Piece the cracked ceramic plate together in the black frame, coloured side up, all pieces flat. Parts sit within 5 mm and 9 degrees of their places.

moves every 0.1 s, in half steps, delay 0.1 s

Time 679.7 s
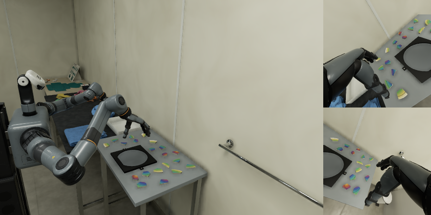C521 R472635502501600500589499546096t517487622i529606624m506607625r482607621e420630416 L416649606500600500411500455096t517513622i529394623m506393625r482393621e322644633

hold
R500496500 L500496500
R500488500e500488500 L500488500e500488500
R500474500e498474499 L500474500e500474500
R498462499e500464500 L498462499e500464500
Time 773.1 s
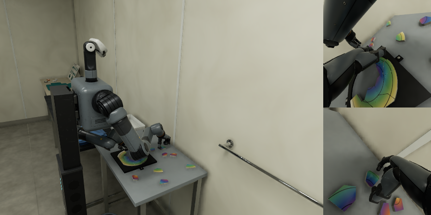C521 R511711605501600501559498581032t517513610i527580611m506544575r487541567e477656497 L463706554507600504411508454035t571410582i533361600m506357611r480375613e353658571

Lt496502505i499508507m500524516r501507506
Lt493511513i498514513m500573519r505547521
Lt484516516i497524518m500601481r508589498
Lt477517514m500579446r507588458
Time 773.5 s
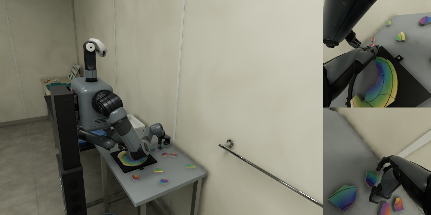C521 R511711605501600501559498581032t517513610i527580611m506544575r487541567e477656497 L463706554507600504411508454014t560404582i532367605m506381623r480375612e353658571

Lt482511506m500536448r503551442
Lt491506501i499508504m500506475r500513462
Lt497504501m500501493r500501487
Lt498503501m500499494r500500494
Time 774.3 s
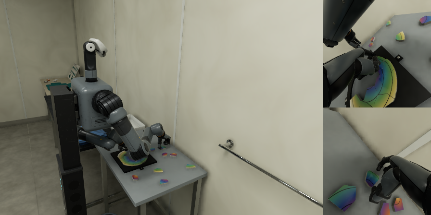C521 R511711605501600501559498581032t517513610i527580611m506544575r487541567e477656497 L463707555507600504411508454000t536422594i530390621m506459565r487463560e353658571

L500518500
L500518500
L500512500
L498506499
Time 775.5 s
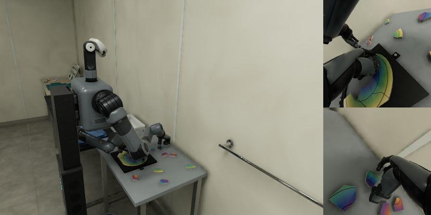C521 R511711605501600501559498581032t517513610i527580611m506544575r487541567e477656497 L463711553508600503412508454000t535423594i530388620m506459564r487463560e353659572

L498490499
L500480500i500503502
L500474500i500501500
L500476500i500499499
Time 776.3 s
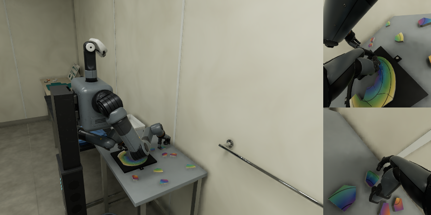C521 R511711605501600501559498581032t517513610i527580611m506544575r487541567e477656497 L463705553507600502411507454000t535423594i529390621m506459564r487463560e353658570

hold
Lt500505506m500500501
Lt497525522i500502502m500500503r500500501
Lt491561531i500503502m500498507r500499503
Lt487573522i499504502m500498507r500498505
Lt485561507r500498506
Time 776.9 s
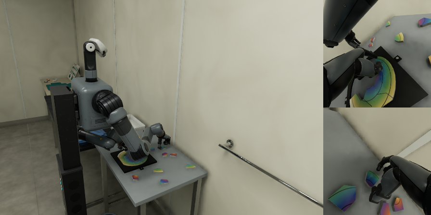C521 R511711605501600501559498581032t517513610i527580611m506544575r487541567e477656497 L463705553507600502411507454000t534437609i529390622m506460567r487463560e353658570

Lt489538496i500502501m500498504r500498504
hold
hold
hold
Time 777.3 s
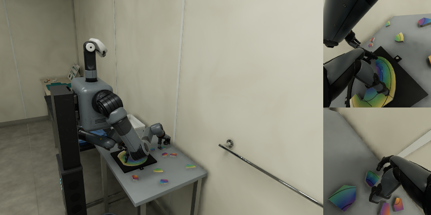C521 R511711605501600501559498581032t517513610i527580611m506544575r487541567e477656497 L463705553507600502411507454068t518510623i529394624m506457574r487460566e353658570

R500504500
R500510500
R499514502
R499514502
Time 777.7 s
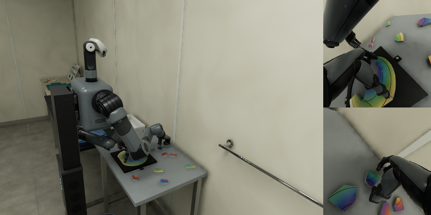C521 R511712605501600501559498581032t517513610i527580611m506544575r487541567e476656497 L463705553507600502411507454071t517513622i529395624m506456575r487460567e353658570

R500512500
R500510500
hold
hold
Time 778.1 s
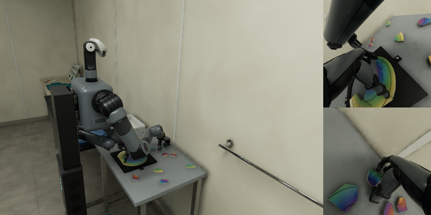C521 R511715605501600501559498581032t517513610i527580611m506544575r487541567e476657498 L463705553507600502411507454071t517513622i529395624m506456575r487460567e353658570

hold
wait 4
R501502498t500505498i500495498 L498500506
L497500519500504500500e494504523
L492500548500512500500e488506557
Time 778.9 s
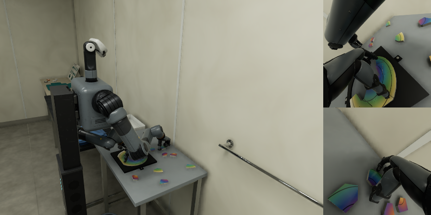C521 R511715605501600501559498581029t517515609i527577610m506544575r487541567e476657498 L463706554507600502411507455071t517513622i529395624m506456575r487460567e353658570

R499502502t500504499i500496499 L486498579499520502500e477500581
R499502502t500505500i499495500 L480498609499528502500e467488600
Rt501503499i500497499 L477498629501534503500e464476620
Rt501503499i500496498m500500498r500500498 L474498636501536503500e467462636
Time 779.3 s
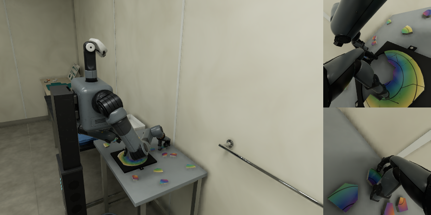C521 R511715605501600502559498581025t517518608i526574610m506544575r487541567e476657498 L460706572506600501405506470071t517513622i529395624m506456575r487460567e348658586

Rt501504499i500495498 L476496638499536502500e472444647
Ri500496499m500500498r500500498 L476496638498536503500e481422651
Rm500500498r500500498 L476498638499536504500e491400648
L476498638501536503500e504382639
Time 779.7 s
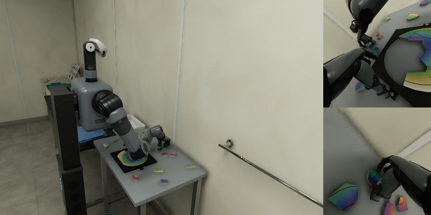C521 R511715605501600502559498581025t517518608i526574609m506544573r487541565e476657498 L455705602504600500400504497071t517513622i529395624m506456575r487460567e342646617

L476500638501534503500e518368628
L477500629499532504500e535364610
L477500622499532504500
R500498500 L481498605501526503500
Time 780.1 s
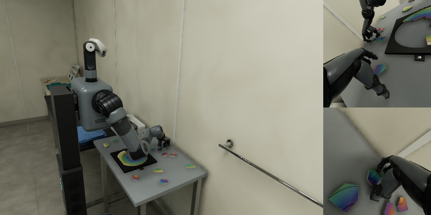C521 R511715605501600502559498581024t517518608i526574609m506544571r487541563e476657498 L450705626503600500402503520071t517513622i529395624m506456575r487460567e346619644

R500490500 L484498585501518503500
R498484499 L485500567501516503500
R493478496500496500500t501505499i500495499 L489498545499512502500
R484474492500486500500 L494498523
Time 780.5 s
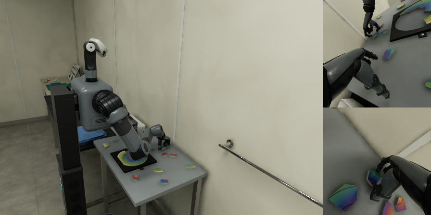C521 R511714605501600501559498581024t517518608i526574609m506544571r487541563e476657497 L447705646501600500407501536071t517513622i529395624m506456575r487460567e356600655

R460470481500464500500t501507498i500494498m500500499r500500499 L498500506499502502500
R431472466500440500500e539476437
R406482454500418500500t501508498i499492497m500500498r500500498e555460428
R387490446499402502500e565444438
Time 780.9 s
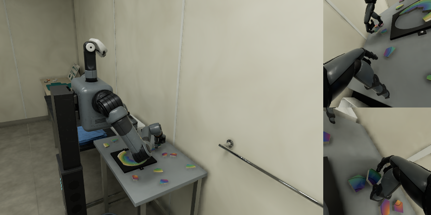C521 R500708600501600501530498595024t517518608i526574609m506544571r487541562e480654489 L446705649501600499408501539071t517513622i529395624m506456575r487460567e358598655

R376496441499396502500t501509498i499491497r500501499e569434457
R374498440499394502500
R374500440499394502500t502511498i499489497m500500499r500501499
R377500442498396503500
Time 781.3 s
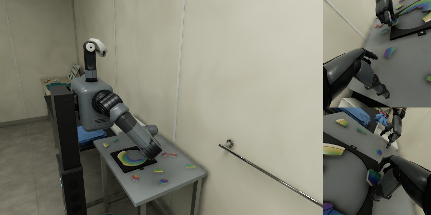C521 R477707589501600501466499594024t516518608i526574609m506544569r487541561e494642479 L447705649500600499408501539071t517513622i529395624m506456575r487460567e358598655

R395502449498408503500t502512497i499488496m500500498
R415504458499424502500
R443506474499452502500t502514496i499486494r500500499
R470508487499476502500
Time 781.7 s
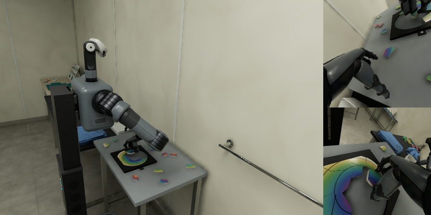C521 R455708578500600501415500553024t516519608i526574610m506544567r487542560e502634486 L446705649500600499408501539071t517513622i529395624m506456575r487460567e358598655

R489506495499490502500
Rt503516496i499485494m500501499r500500499
Rt503516495i499484493
hold
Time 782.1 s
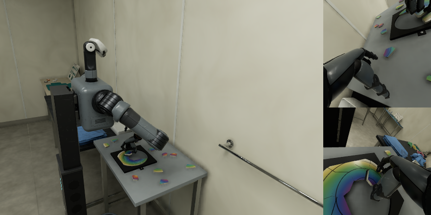C521 R451709576500600501410499543024t516519608i526574610m506544567r487542559e502634488 L446705649500600499408501539071t517513622i529395624m506456575r487460567e358598655

Rt503517495i499483493m500500499r500500499
hold
Rt503519494i498482492m500500498r500501499
hold
Rt504520494i499481491r500501499
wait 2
R500500500501502503500
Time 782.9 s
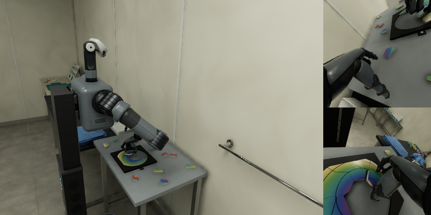C521 R451709576499600501410499543024t516519608i526574610m506545564r486543557e502634488 L446705649500600499408501539071t517513622i529395624m506456575r487460567e358598655

R500502500502504504500
R500506500505504503500
R500510500503504502500
R498512499
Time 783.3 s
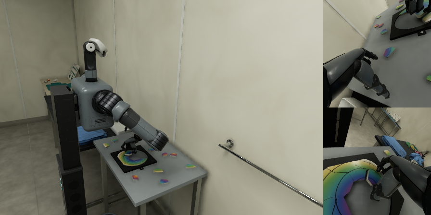C521 R451710576497600502411497545024t516519608i526574610m506545564r486543557e501635487 L446705649500600499408501539071t517513622i529395624m506456575r487460567e358598655

R498510499
R498510499
R498510499500498500500
R495506497
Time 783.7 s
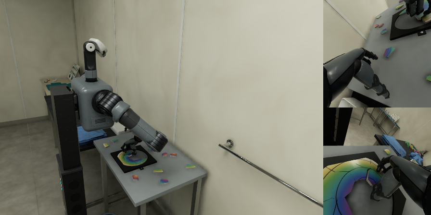C521 R451712576497600503411496546024t516519608i526574610m506545564r486543557e500636487 L446705649500600499408501539071t517513622i529395624m506456575r487460567e358598655

R493502496500498500500
R493500496500498500500
hold
hold
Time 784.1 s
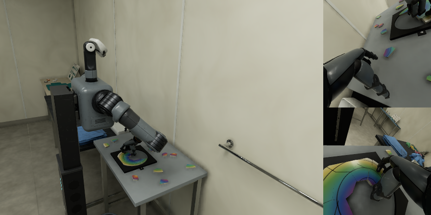C521 R450713575497600503411496545024t516519608i526574610m506545564r486543557e500636487 L446705649500600499408501539071t517513622i529395624m506456575r487460567e358598655

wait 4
R500500500t502511497i499489496
R500502500t500501500i500499500
Rt500499500i500501500
R500500500t500498500i500502500
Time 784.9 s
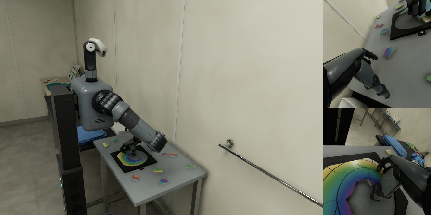C521 R450713575497600503410496544024t516518608i526574610m506545564r486543557e500636487 L446705649500600499408501539071t517513622i529395624m506456575r487460567e358598655

Rt500497500i500503500
R500498500t500496500i500504500
R500490500t500497501i500505501
R502482501m500499503r500499502
